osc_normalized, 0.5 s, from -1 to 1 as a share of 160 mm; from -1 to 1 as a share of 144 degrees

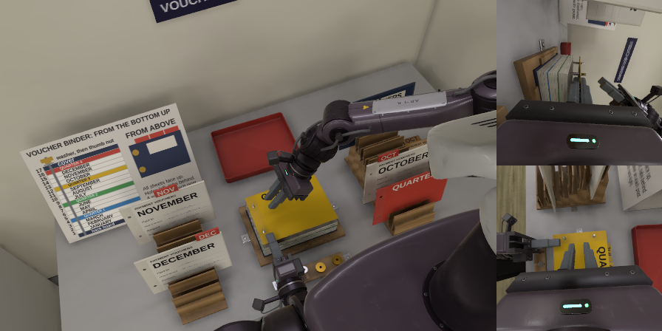R 487 50 158, 0 57 -82, 100 0 0, 16. L 422 81 86, 100 0 0, 0 -1 100, 1. Base. Camera 6 198 1034, 56 -12 -82, -33 -94 -9

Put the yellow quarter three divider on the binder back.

[-0.033, 0.024, 0.021, 0.026, 0.003, -0.013, 0.54, -0.001, 0.004, -0.017, 0.005, -0.001, 0.000, 0.71, 0.000, 0.000, 0.000]
